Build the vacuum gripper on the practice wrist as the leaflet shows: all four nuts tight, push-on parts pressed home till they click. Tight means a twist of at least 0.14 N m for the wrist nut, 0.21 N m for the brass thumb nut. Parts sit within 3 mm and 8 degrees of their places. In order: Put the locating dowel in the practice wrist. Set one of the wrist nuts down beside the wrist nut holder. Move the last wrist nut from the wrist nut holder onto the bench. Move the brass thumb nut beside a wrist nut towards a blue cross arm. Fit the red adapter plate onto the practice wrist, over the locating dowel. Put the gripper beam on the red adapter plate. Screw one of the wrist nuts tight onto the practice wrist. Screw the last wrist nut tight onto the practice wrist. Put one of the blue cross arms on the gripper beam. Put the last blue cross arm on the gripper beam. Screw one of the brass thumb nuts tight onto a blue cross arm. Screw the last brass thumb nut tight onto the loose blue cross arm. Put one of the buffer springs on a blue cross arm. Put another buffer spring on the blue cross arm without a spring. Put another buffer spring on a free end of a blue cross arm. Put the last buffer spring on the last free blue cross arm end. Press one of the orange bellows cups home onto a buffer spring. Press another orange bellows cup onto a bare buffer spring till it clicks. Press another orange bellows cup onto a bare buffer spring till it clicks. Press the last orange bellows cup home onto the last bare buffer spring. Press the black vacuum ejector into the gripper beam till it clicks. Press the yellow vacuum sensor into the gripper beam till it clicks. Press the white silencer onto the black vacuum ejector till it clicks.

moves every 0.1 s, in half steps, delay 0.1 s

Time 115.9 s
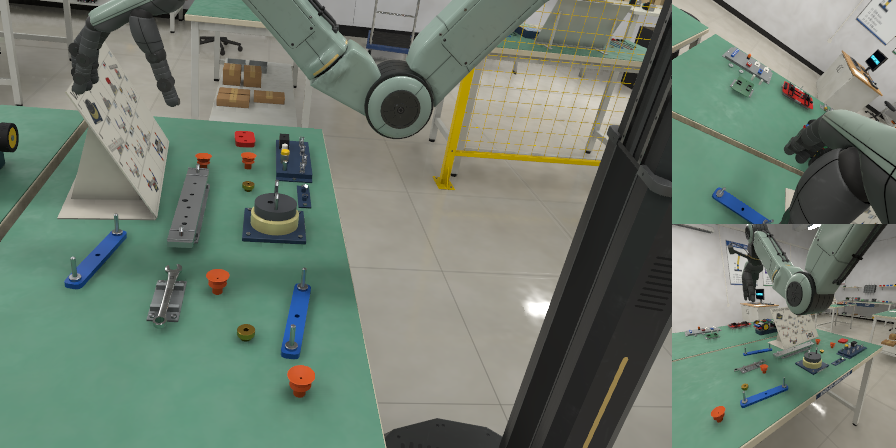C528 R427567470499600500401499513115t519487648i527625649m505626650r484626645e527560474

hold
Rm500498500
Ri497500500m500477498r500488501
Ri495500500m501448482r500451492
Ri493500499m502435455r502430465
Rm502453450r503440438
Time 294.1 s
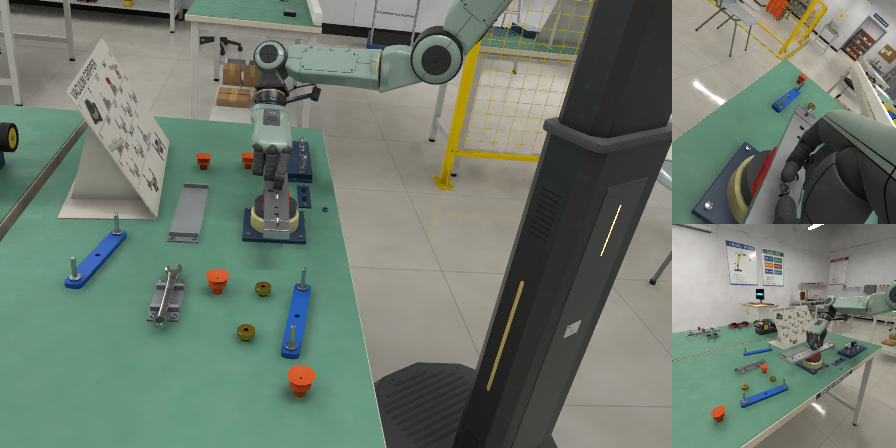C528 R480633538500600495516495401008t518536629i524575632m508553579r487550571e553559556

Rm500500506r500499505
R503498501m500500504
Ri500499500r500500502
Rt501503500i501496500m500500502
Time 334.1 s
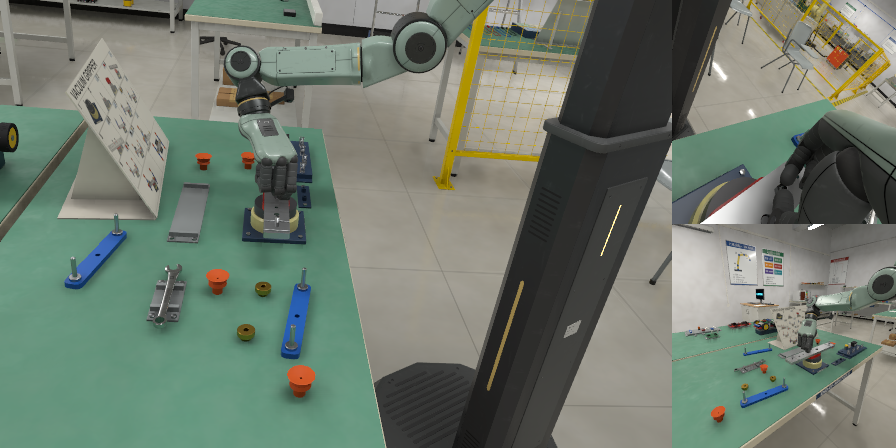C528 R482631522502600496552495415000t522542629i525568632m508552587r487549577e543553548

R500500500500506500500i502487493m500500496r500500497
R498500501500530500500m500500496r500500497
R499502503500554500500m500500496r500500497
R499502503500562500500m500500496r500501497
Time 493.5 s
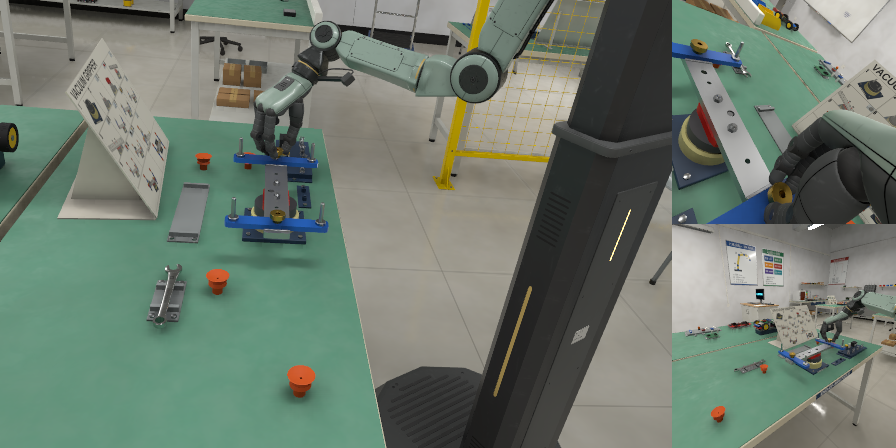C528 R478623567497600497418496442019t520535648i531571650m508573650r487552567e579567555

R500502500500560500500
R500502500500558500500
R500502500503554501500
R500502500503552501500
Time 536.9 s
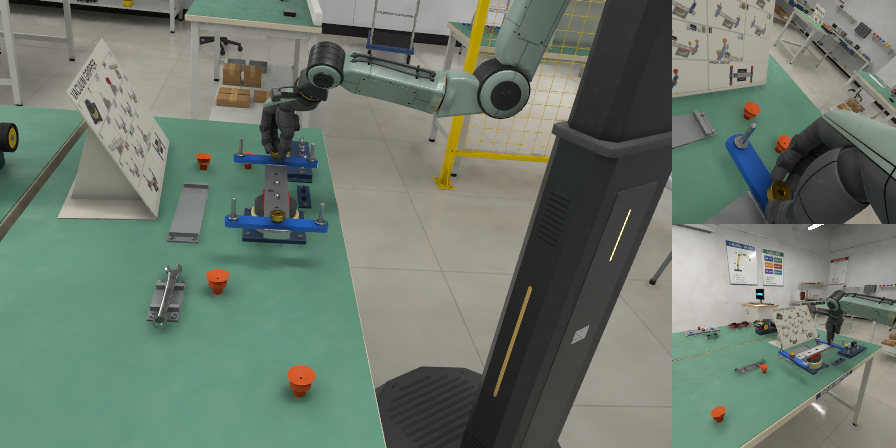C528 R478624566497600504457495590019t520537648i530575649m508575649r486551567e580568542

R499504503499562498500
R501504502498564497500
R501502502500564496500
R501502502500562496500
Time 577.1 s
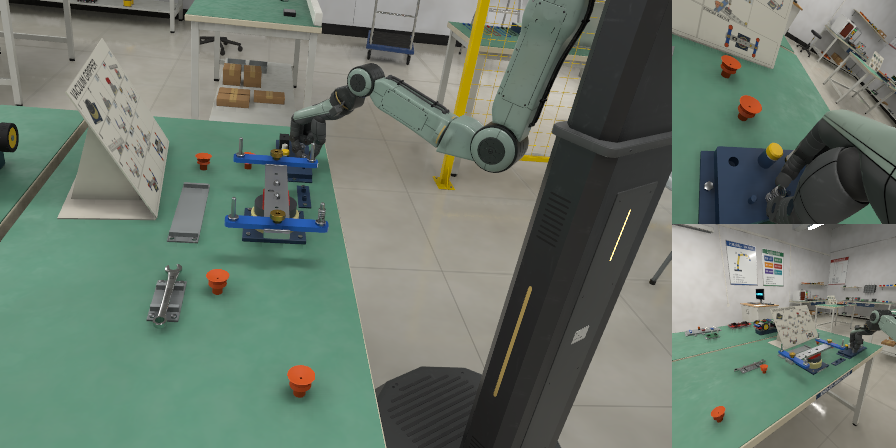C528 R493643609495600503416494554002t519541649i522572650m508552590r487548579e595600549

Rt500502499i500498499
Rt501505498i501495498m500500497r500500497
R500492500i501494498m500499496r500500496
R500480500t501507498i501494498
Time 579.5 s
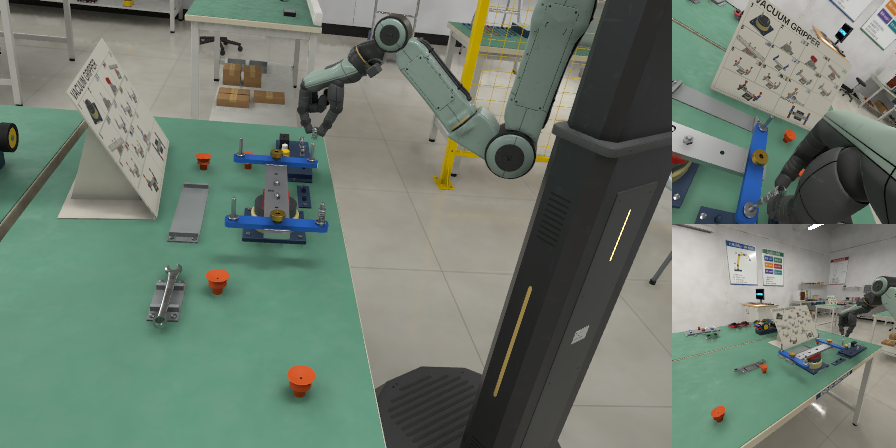C528 R498609569494600502403494522000t520543648i522570650m508553578r487551569e600601545

hold
R500510500499498498500
R500518500
R500518500
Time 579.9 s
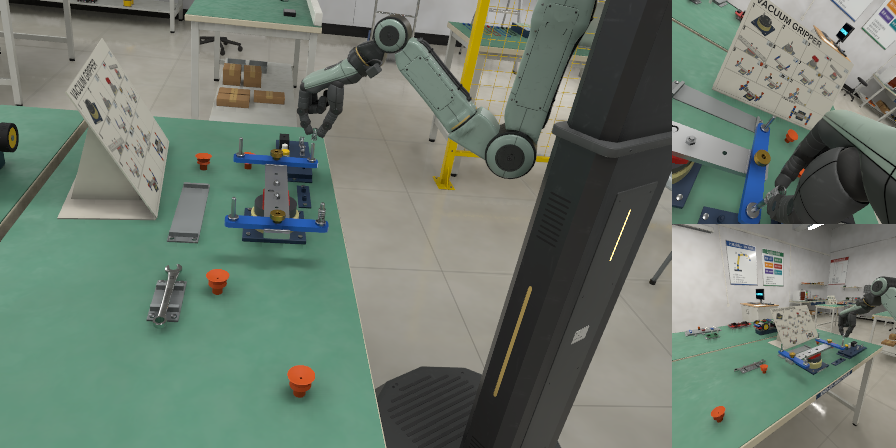C528 R498610569495600501402495521000t520543648i522570650m508553578r487551569e600601545

R500516500
hold
R500502500
hold
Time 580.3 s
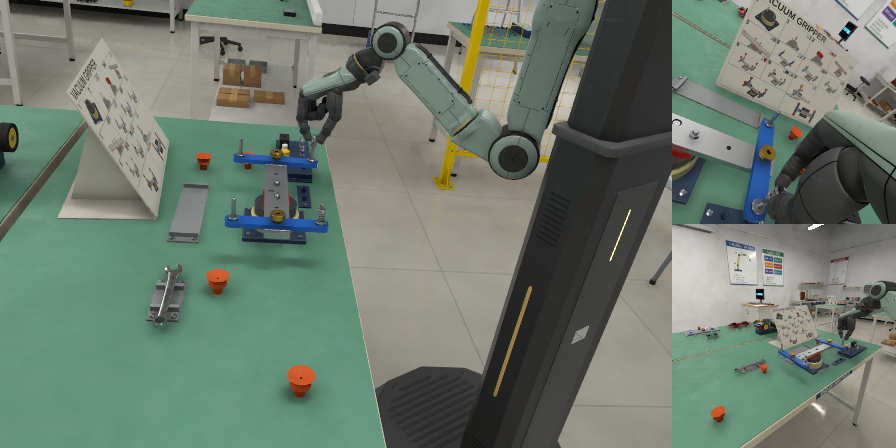C528 R498614569495600501402495521000t520543648i522570650m508553578r487551569e602601544

hold
R500512500
R500526500t500506499
R500530500
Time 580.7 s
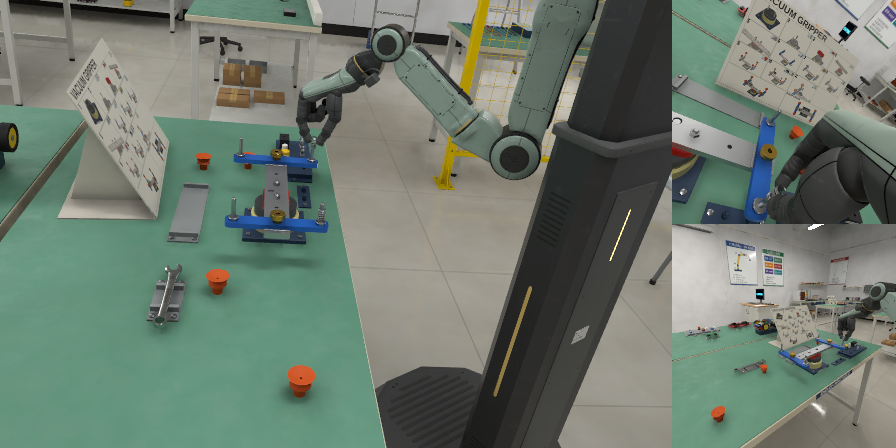C528 R498615569495600501402495521000t520543648i522570650m508553578r487551569e602601544

R500526500
R500520500
R500514500
R500508500
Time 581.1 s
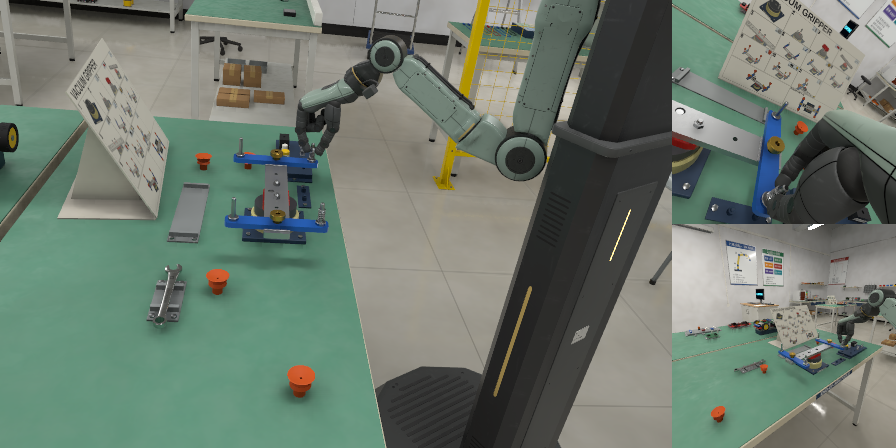C528 R498621569495600501402495521000t519543649i522570650m508553578r487551569e605601543

hold
hold
Rt500505498i501495499
Rt500502500i500498500
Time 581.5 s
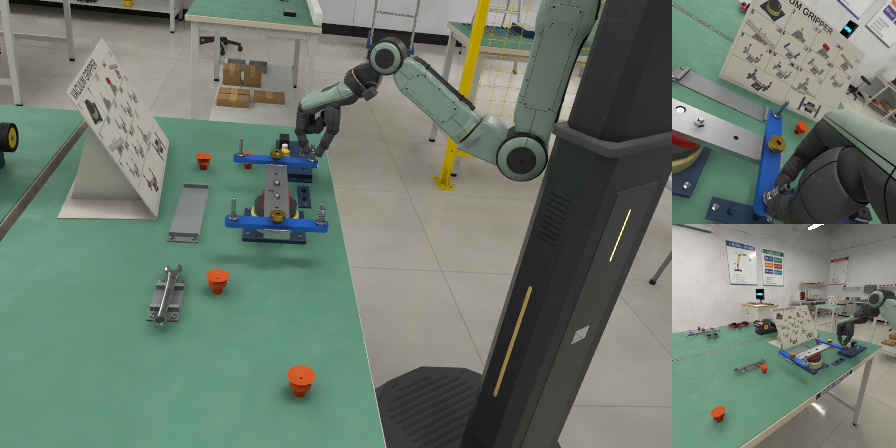C528 R498621569495600501402495521000t519543649i522570650m508553578r487551569e605601543

Rt500499500i500501500
hold
Rt500499500
Rt500499500i500501500
Rt500497500i499503500
Rt501491500i499508500m500500502r500499503
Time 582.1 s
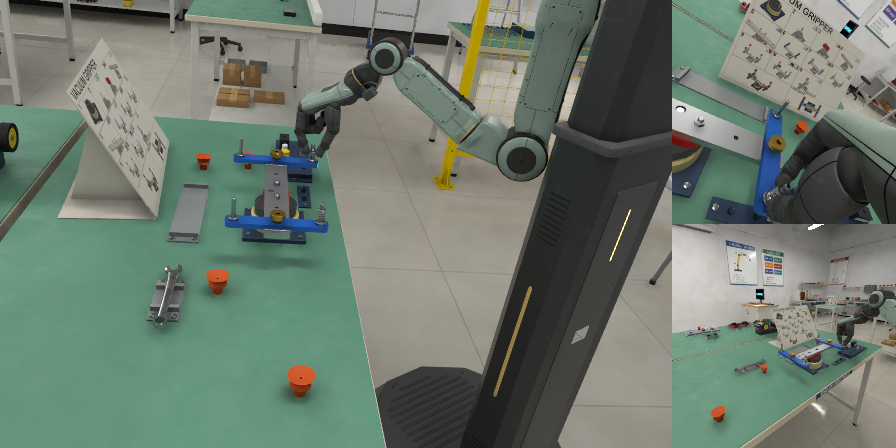C528 R498621569495600501402495521002t519541649i522572650m508553578r487551569e605601543

Rt501493500i499507500m500499506r500499506
Ri499504500m500499505r500499507
Rr500499506
Ri500499500m500500503r500499505
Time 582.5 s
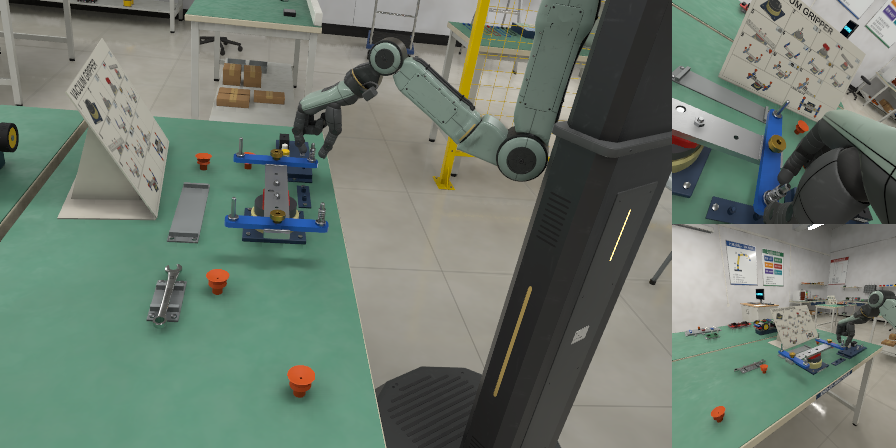C528 R498622569495600501402495521013t520534649i520580650m509552583r487549575e605601543

R500496500
R500486500
R500474500m499500503
R500472500
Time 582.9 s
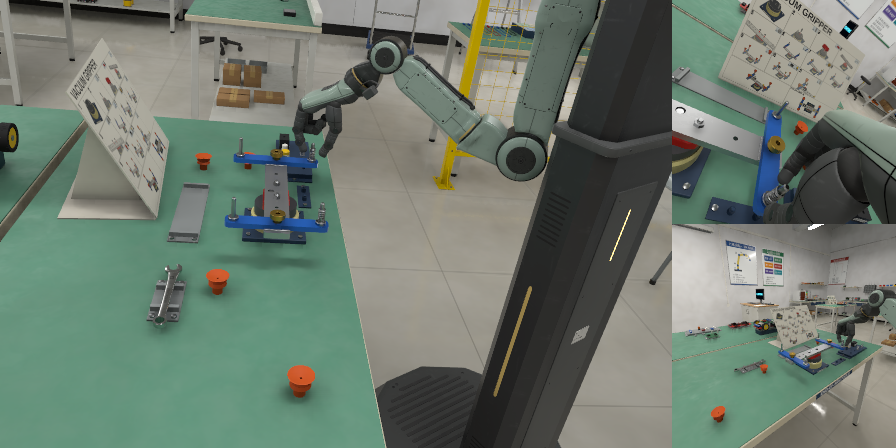C528 R498620569495600501402495521013t520534649i520579650m509552585r487548579e605601543

R500478500m500500503
R500488500m500501502
Rm500501502
hold
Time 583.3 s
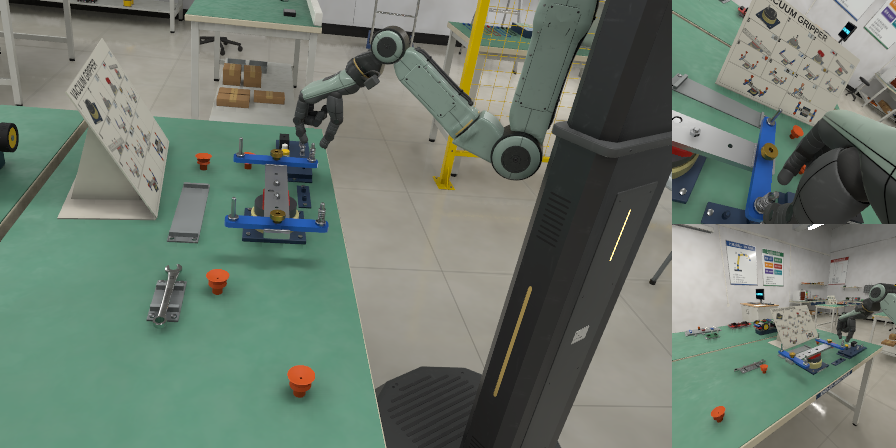C528 R498615569495600501402495521013t520534649i521579650m508552588r487548579e603601544

hold
R501496521500506500500
R498492543500514500500
R495504566500520500500
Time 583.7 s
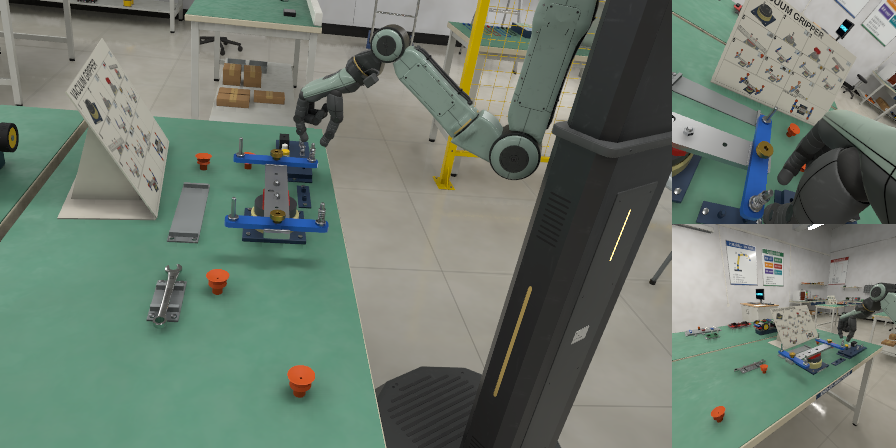C528 R498615574495600501404495526013t520534649i521579650m508553589r487548579e601601544

R496520582500524500500
R496528591500526500500
R496530594502528499500
R496532594502530499500
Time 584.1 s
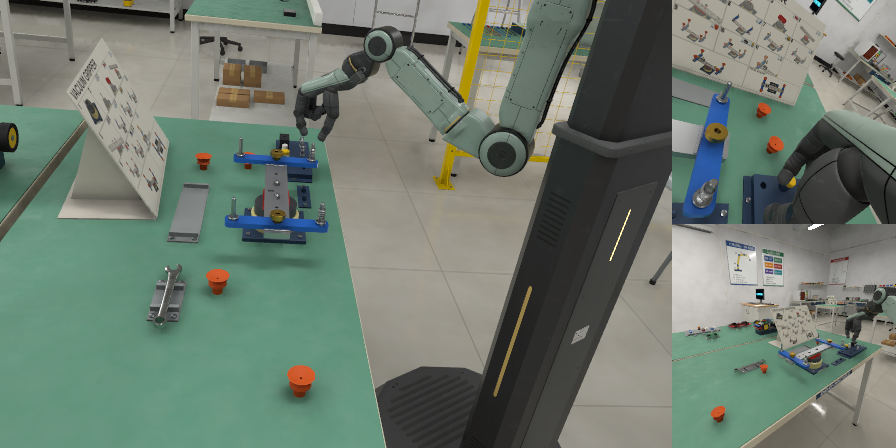C528 R496620593496600501411496544013t520534649i521579650m508553590r487548579e596601547

R495534592503528501500
R496532594503528501500
R497532593503528501500
R496530586503526501500
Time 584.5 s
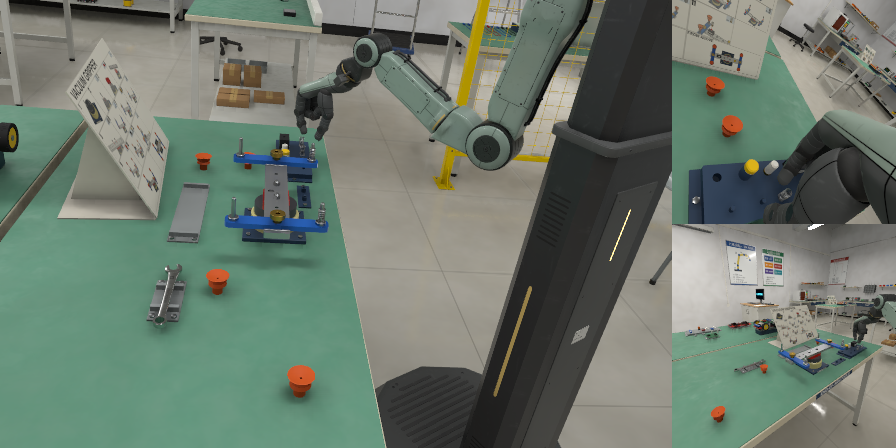C528 R495627611496600502420496560013t520534649i521579650m508553590r487548579e592600551

R496526575502524499500
R497520558502518499500
R499514540503512501500
R499506522503508501500
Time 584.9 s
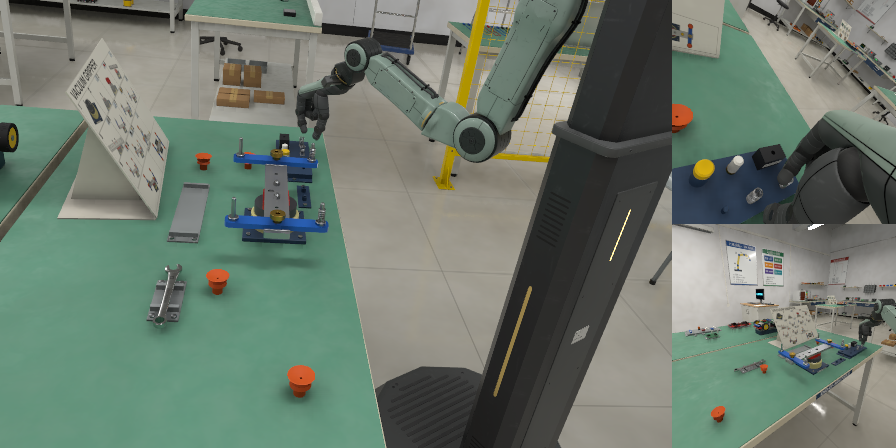C528 R494632627497600502431496573013t520534649i521579650m508553590r487548579e586599557

hold
hold
hold
R489514490
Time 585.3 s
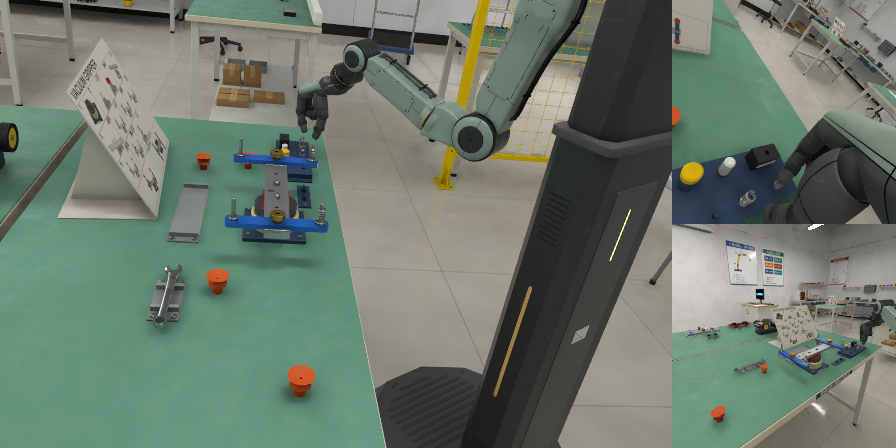C528 R494632628497600503433496574013t520534649i521579650m508553590r487548579e586599557

R481528484503500501500
R484532484
R488532488
R494530494
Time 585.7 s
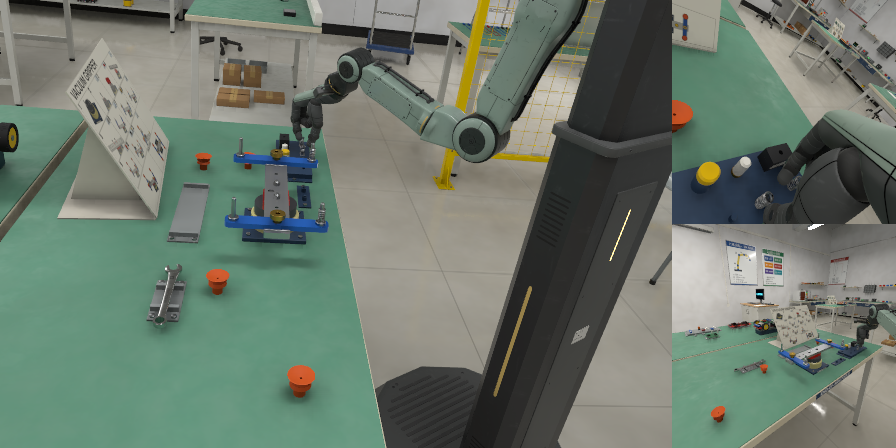C528 R491638625497600504433495574013t520534649i521579650m508553590r487548579e586599556

R499526498
R500516500
hold
hold
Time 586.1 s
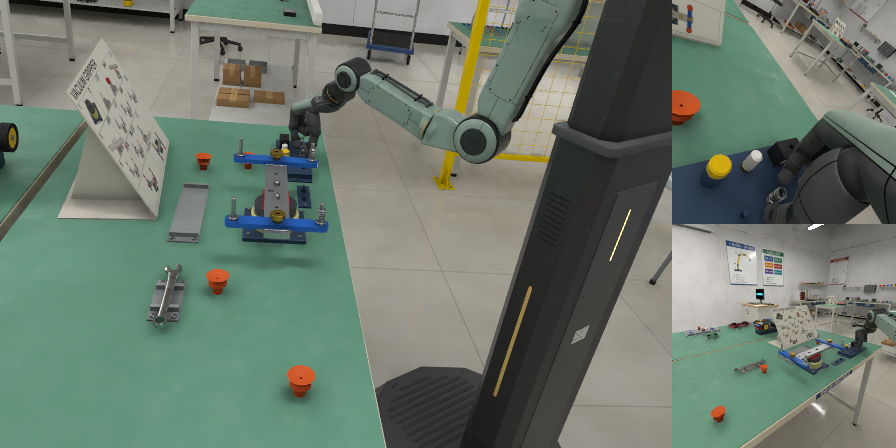C528 R490643625497600504432495574013t520534649i521579650m508553590r487548579e586599555

Rt500503500i500499500
Rt500506500i500496500
hold
Rt500506500i501495500
Rt500505500i501495500
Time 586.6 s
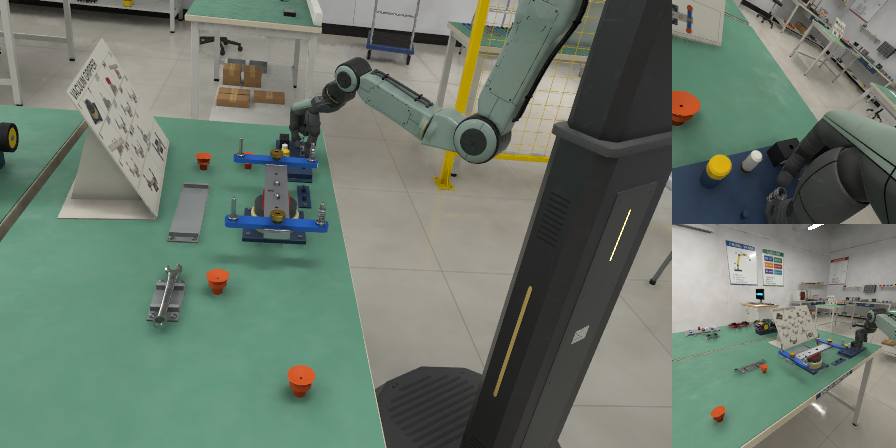C528 R491643625497600504432495574006t520539649i521575650m508553590r487548579e586599555

Rt500505500
Rt500505500i500495500
Rt500502499i500498499
Rt500506498i500495498m500500498r500500498
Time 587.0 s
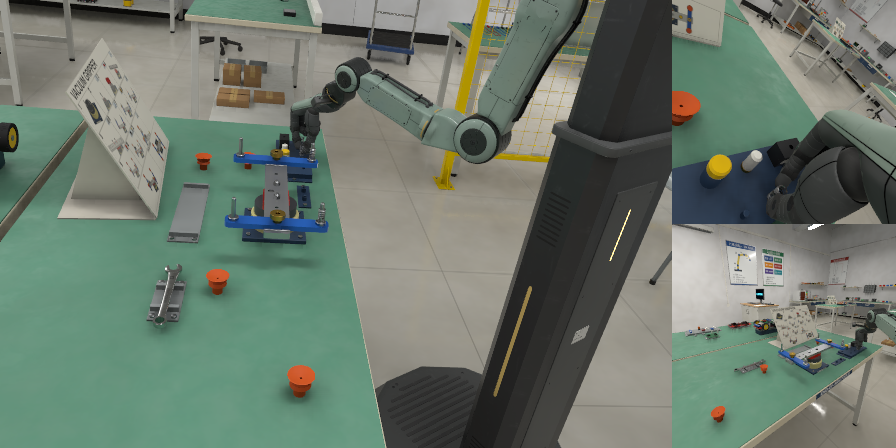C528 R491643624497600504432495574000t520543650i521572651m508553590r487548579e586599555

Rt500507497i501494498m500499496r500500496
R501498502
R501486502m500500496r500500496
R500476500m500500496r500500497
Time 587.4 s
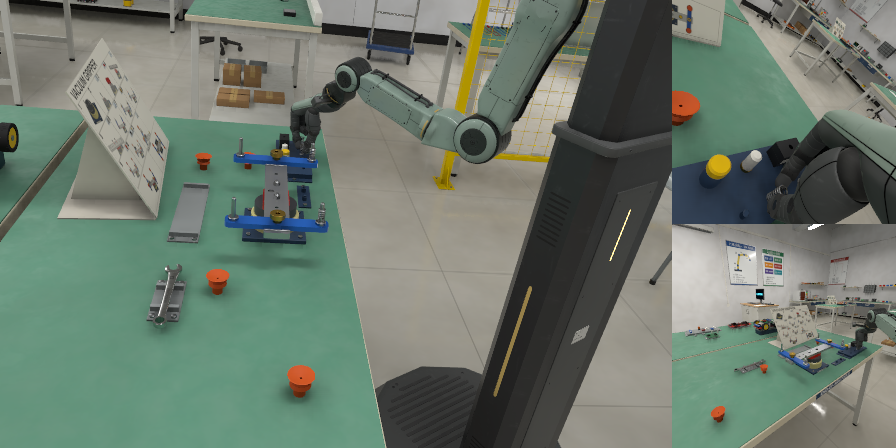C528 R491642625497600504432495574000t519544648i521571650m508552586r487548575e586599555

R500482500m500500496r500500497
R500494500m500500496r500501497
hold
Ri501494498m500500497r500501498
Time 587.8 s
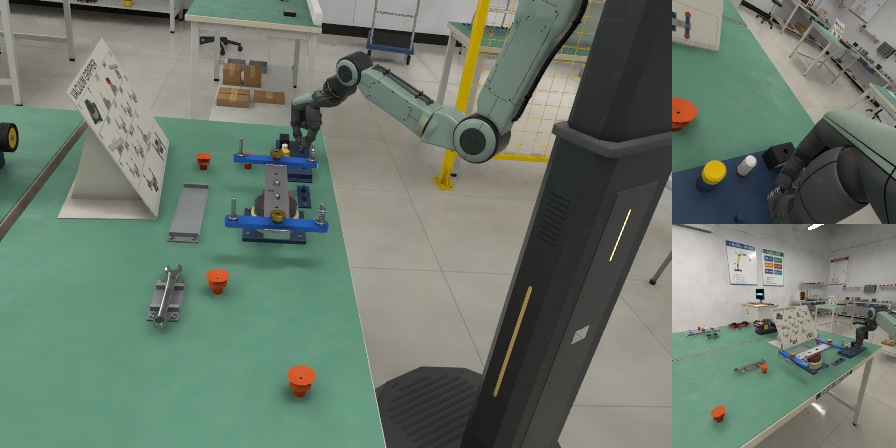C528 R491639625497600504432495574000t519544648i521571650m508553581r487549571e586599555

R498496497500498500500
R492482486500494500500m500501498r500501498
R484466473500488500500
R473456451500484500500
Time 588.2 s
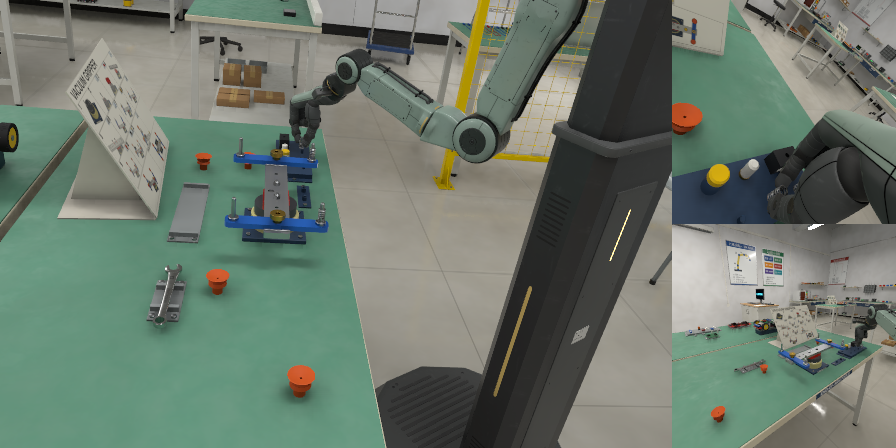C528 R489635622496600504429494570000t519543648i522571650m508553578r487550569e586599555

R462456432500480500500
R456458424498476501500
R454460420497476499500
R454460420497476499500
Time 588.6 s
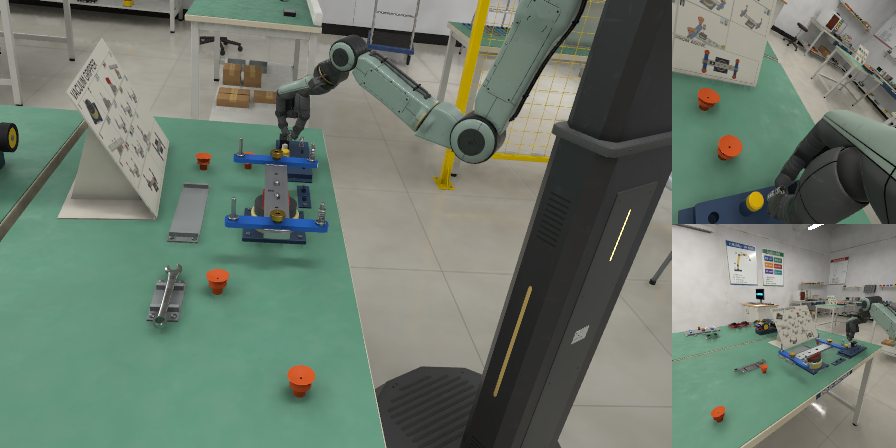C528 R481627607495600504420494559000t519543648i522571650m508554578r487550569e584598554

R454460420498476501500t502506499
R453458418498476501500
R456460419498476501500
R454460420498476501500
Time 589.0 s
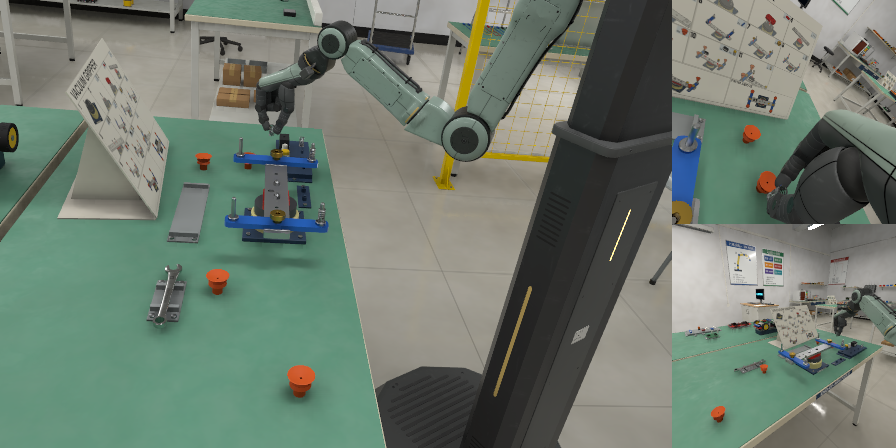C528 R471618589495600503410494544000t520543649i522571650m508554578r487550569e578597553

R454460420497476499500
R456466424497478499500
R462474432498480501500
R471488448498484501500
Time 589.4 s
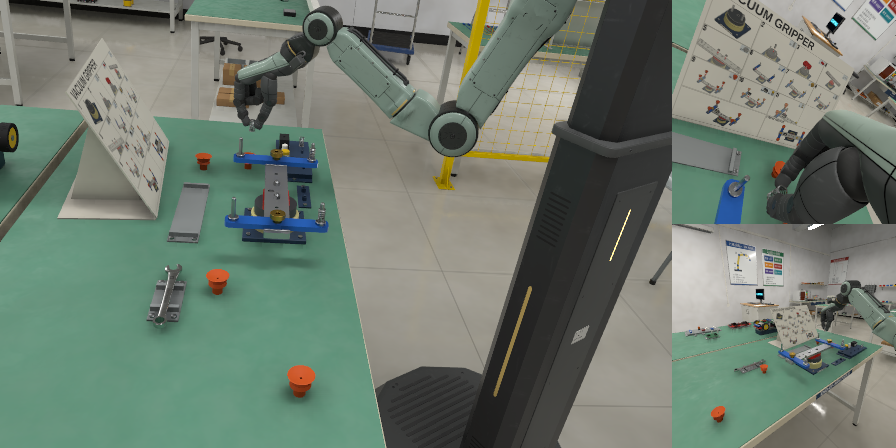C528 R461610572495600501404495528000t520543649i522571650m508554578r487550569e570595551

R482502466498490501500
R491506485
hold
hold
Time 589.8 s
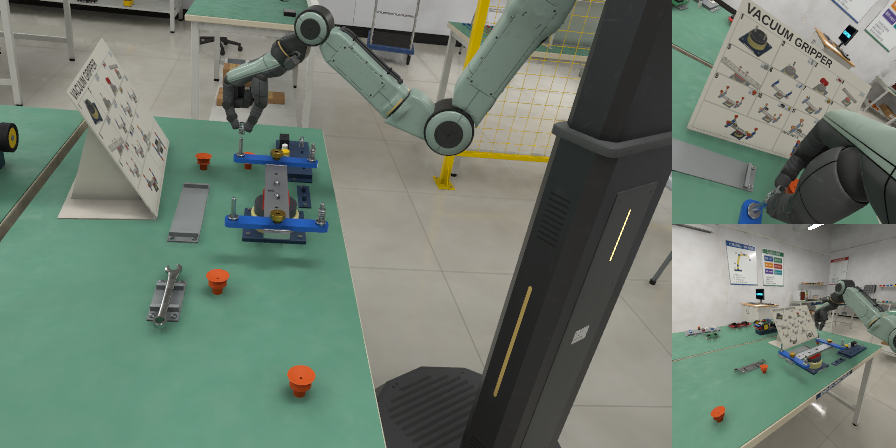C528 R458610565494600500403494522000t520543649i522571650m508554578r487550569e567594550

hold
hold
R500508500499500498500
R500516500
R498516501
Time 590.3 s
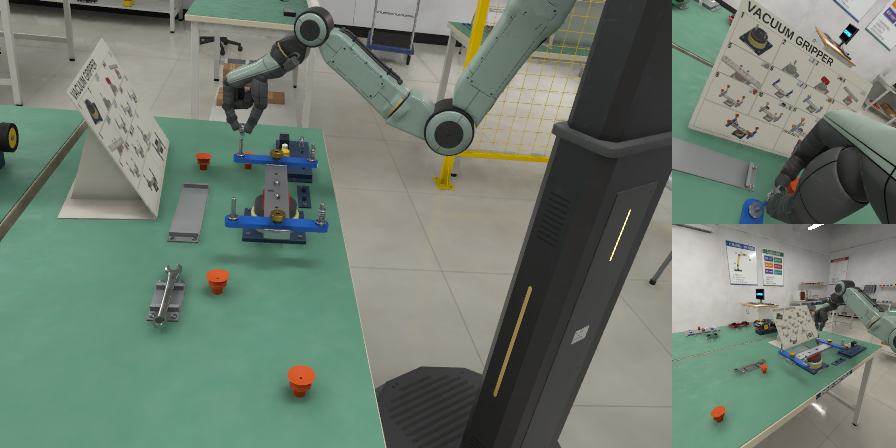C528 R458612565495600500402495522000t520543649i522571650m508554578r487550569e567594550

R500514500
R500508500
hold
R500500500
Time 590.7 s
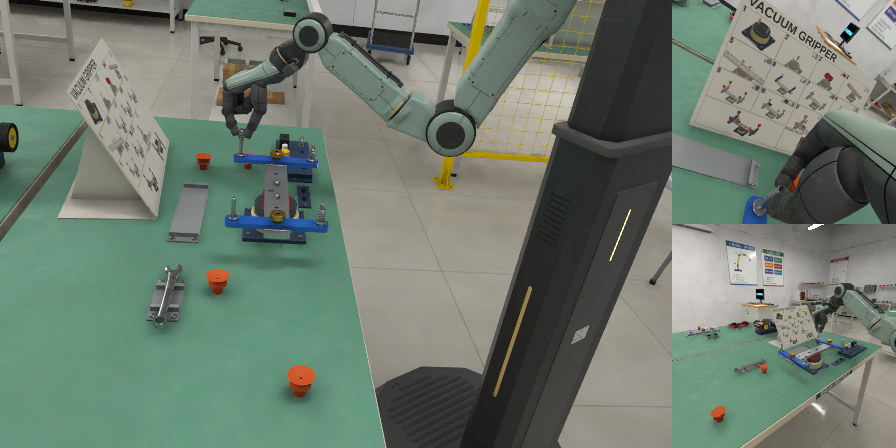C528 R458614565495600500402495522000t520543649i522571650m508554578r487550569e568594550

hold
R500502500
R500512500
R500524500
R500528500
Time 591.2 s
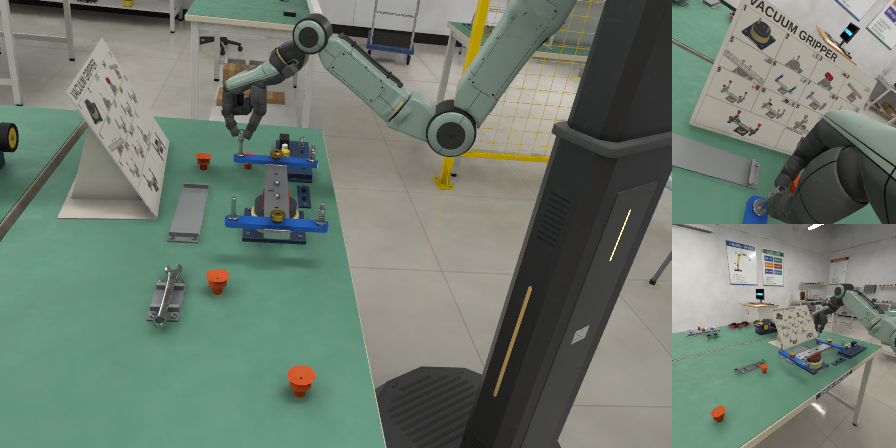C528 R458615565495600500402495522000t520543649i522571650m508554578r487550569e569595550

R503528501
R503522501
R500514500
hold
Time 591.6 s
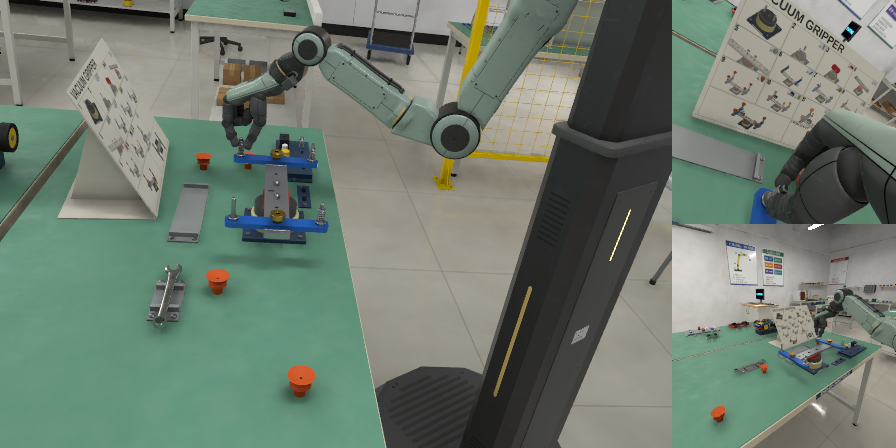C528 R458621565495600500402495521000t520543649i522571650m508554578r487550569e570595550

R500502500
hold
hold
Rt500505498i500496499
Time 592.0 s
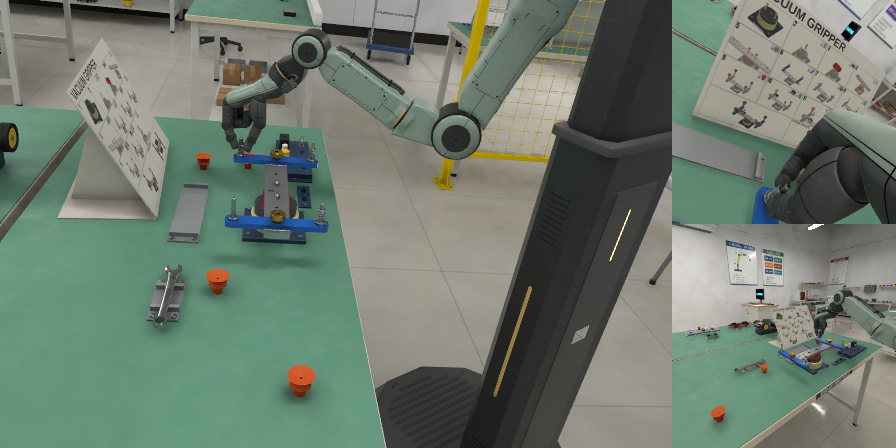C528 R458621565495600500402495522000t520543649i522571650m508554578r487550569e571595549

Rt500502500i500499500
Rt500499500i500501500
hold
Rt500499500i500501500
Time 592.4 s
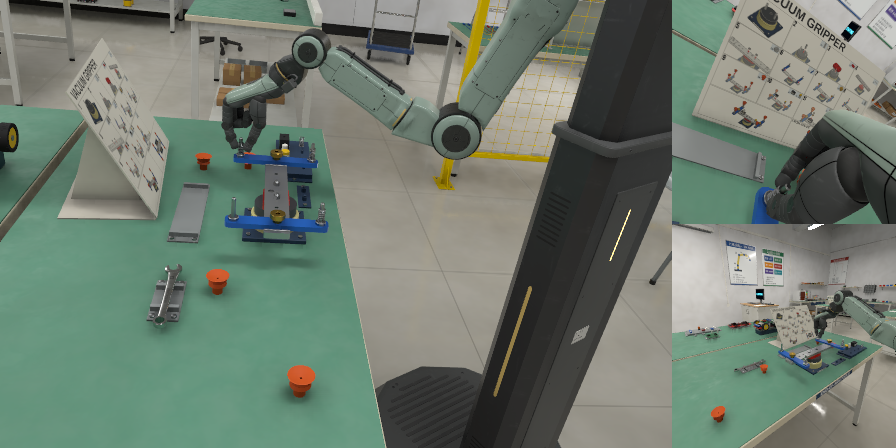C528 R458621565495600500402495522002t520542649i521572650m508554578r487550569e571595549

Rt500499500i500501500
Rt501497500i500503500
Rt500492500i499507500m500500502r500499503
Rm500498505r500499506
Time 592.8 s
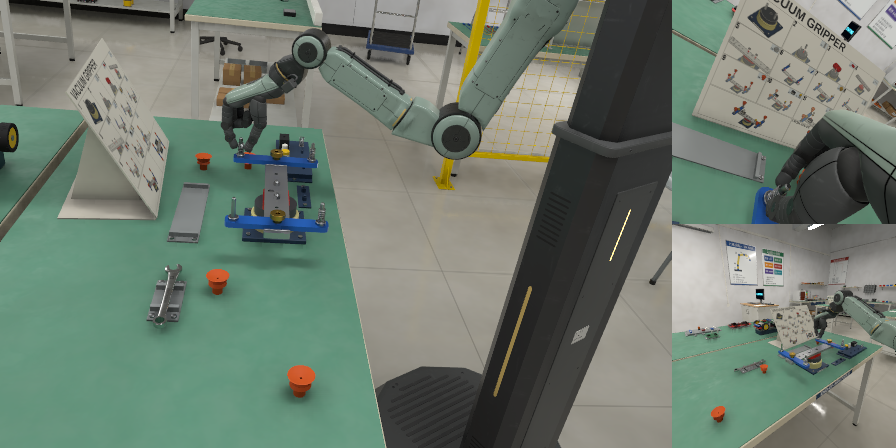C528 R458621565495600500402495522005t520540649i522574650m508554578r487550569e571595549

Ri499504500m500500504r500499507
Ri499500500m500497505r500499506
Rm500498505r500499505
R500498500i500499500
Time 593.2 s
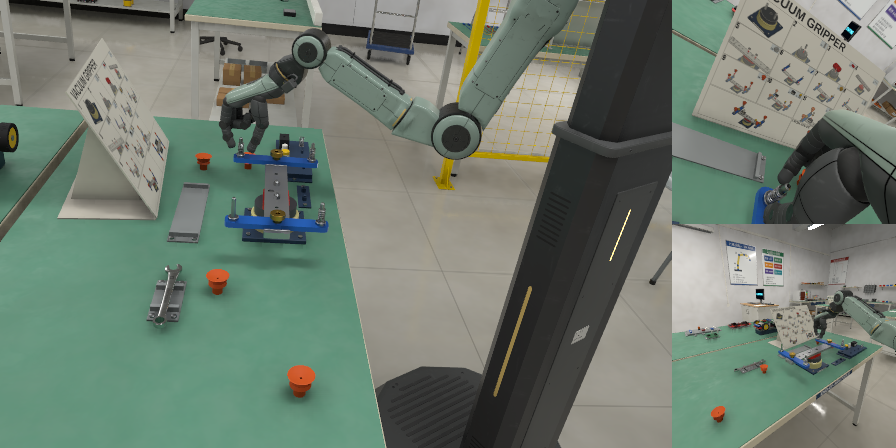C528 R458621565495600500402495522012t519534649i520579650m508551584r487549577e571595549

R500486500
R500474500m500501502
R500472500
R500478500
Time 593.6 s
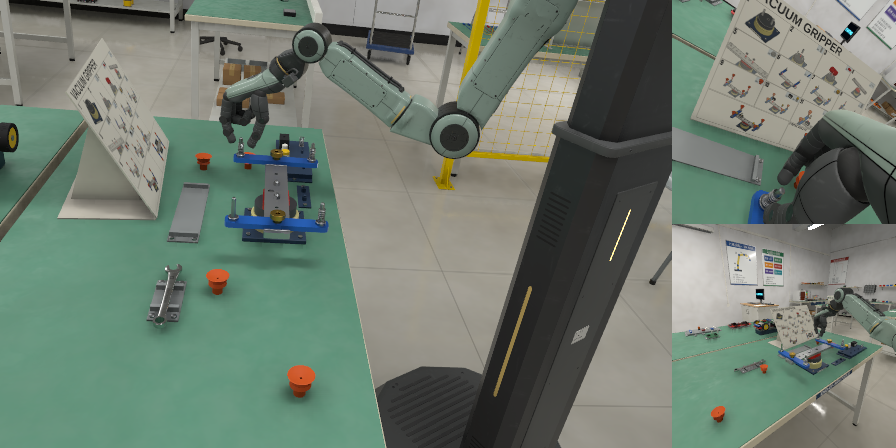C528 R458618565495600500402495522012t519534649i520579650m508551587r487548579e570595550

R500488500m500501501
Rm500501501
hold
hold
R509492518500504500500
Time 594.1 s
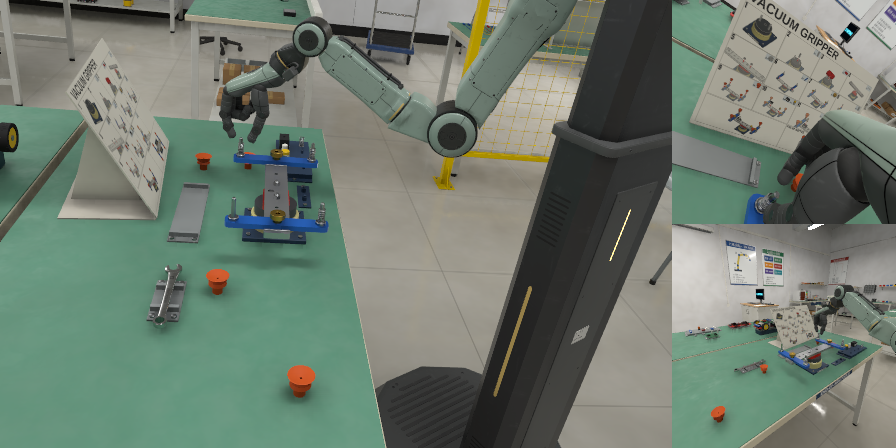C528 R458615565495600500402495522013t519534649i520579650m508552589r487548579e568595550

R520488541500510500500
R531498563500516500500
R538512580500522500500
R539520588502524499500
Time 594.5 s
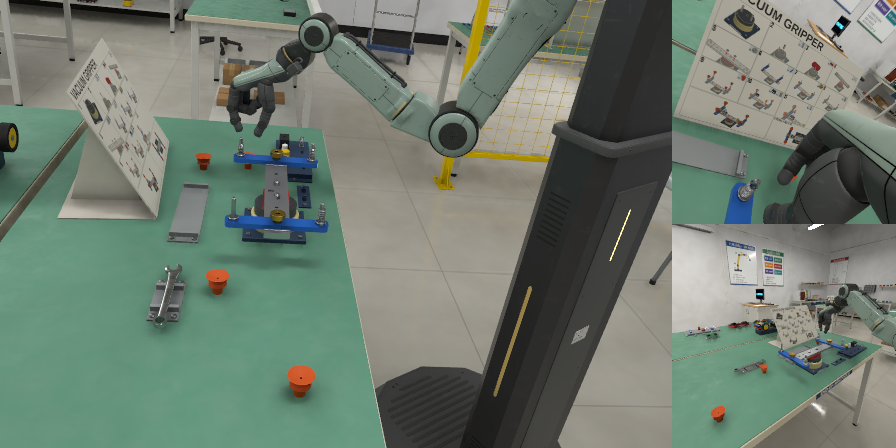C528 R463615576495600500405495531013t519534649i521579650m508552589r487548579e572596552

R539524588502522499500
R541526587502522499500
R542524589502524499500
R542524589502524499500
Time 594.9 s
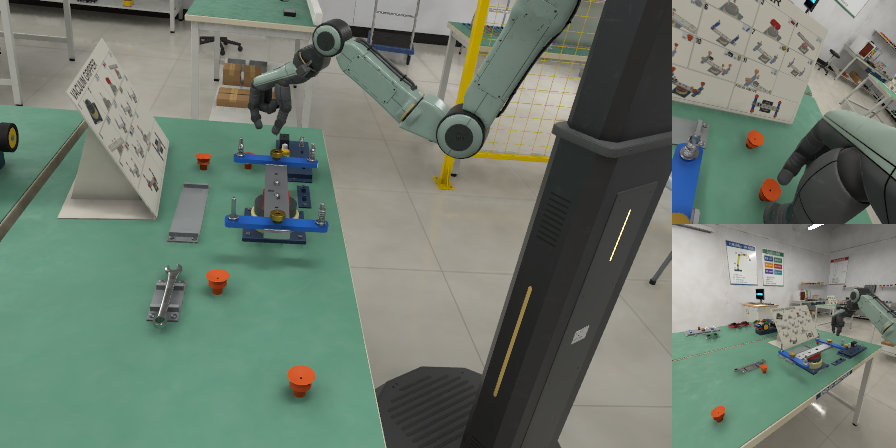C528 R470619593495600501411495545013t519534649i521579650m508552589r487548579e576597554

R541524587502524499500
R541524587502524499500
R539524588502524499500
R540524590502524499500
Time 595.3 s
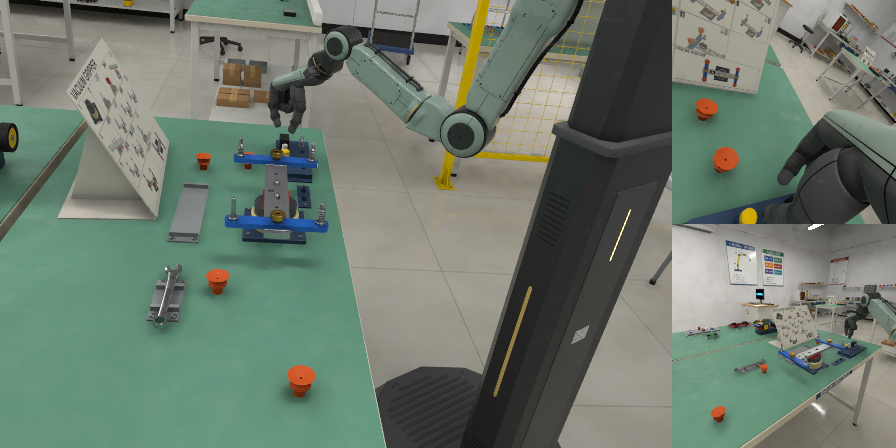C528 R481625616496600502422496562013t519534649i521579650m508552589r487548579e579597559

R540522590502522499500
R538522582502522499500
R534520573503520501500
R527514556503514501500
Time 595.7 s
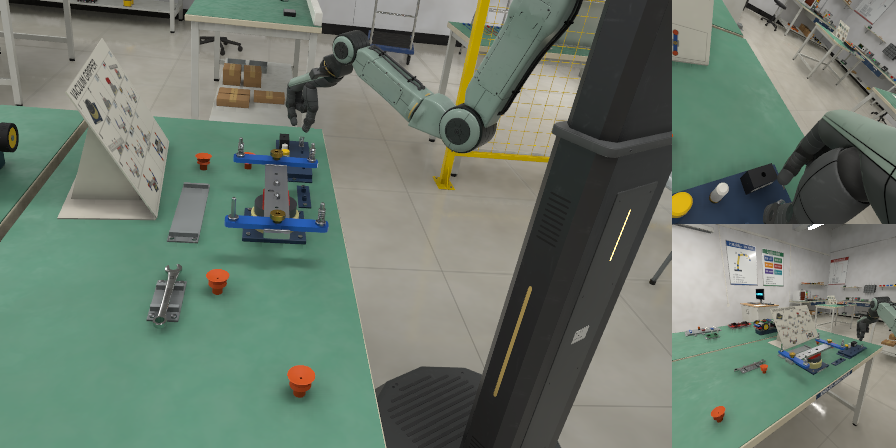C528 R489631635497600503434496575013t519534649i521579650m508552589r487548579e579596563

R516510539502510499500
R508506521502506499500
hold
hold
